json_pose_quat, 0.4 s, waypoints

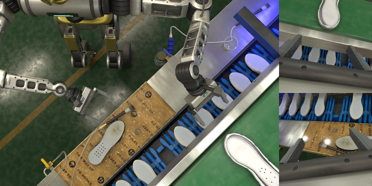R 462 139 225, 36 81 -46, 91 -41 0, 110. L 466 574 416, 58 58 -56, 71 -71 0, 110. Camera 488 305 1274, -10 -1 -100, -3 100 0
{"right": {"position": [0.462, 0.139, 0.225], "rotation": [0.281, -0.717, -0.467, -0.435], "gripper": 0.110}, "left": {"position": [0.466, 0.574, 0.416], "rotation": [0.178, -0.818, -0.337, -0.431], "gripper": 0.110}}

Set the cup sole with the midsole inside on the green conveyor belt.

{"done": true}
